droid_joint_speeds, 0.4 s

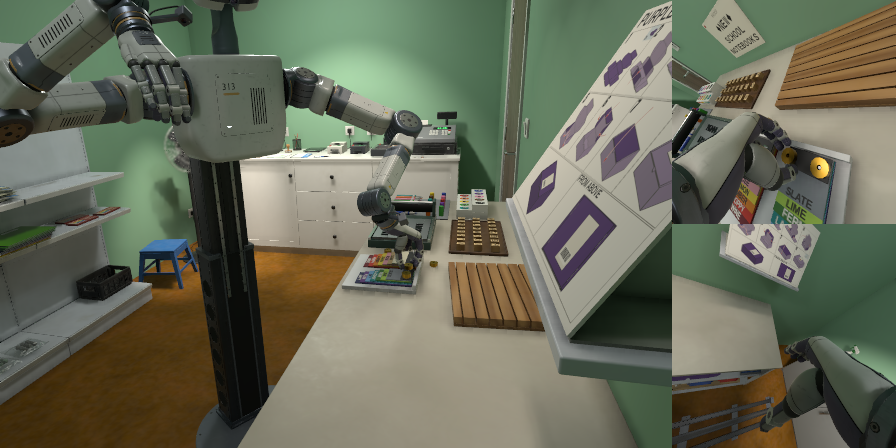R joints 73 72 -36 124 -102 99 -136, 457 -326 524, 0 0 -100, 100 0 0, 96, tips 15 -12 123, 21 106 124, 4 106 125, -13 107 122, -28 104 102. L joints 56 47 -102 103 36 -94 151, 427 309 60, 0 0 -100, -18 -98 0, 30, tips 16 -24 124, 23 -69 125, 7 -70 125, -10 -40 66, -22 -39 59. Torso joints 916. Base. Camera 1233 -605 559, -74 60 -29, 64 77 -5

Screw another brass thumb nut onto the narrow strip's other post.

[0.01, 0.00, 0.01, 0.00, 0.01, 0.01, 0.00, 0.00, 0.000, 0.000, 0.000, 0.000, 0.000, 0.000, 0.000, 0.000, 0.000, 0.000, 0.000, 0.000, 0.000, 0.000, 0.000, -0.05, -0.11, 0.20, -0.24, 0.40, -0.18, 0.46, 0.70, 0.000, 0.000, 0.000, 0.000, 0.000, 0.000, 0.000, 0.000, 0.000, 0.000, 0.000, 0.000, 0.000, 0.000, 0.000, -0.004, 0.000, 0.000, 0.000]
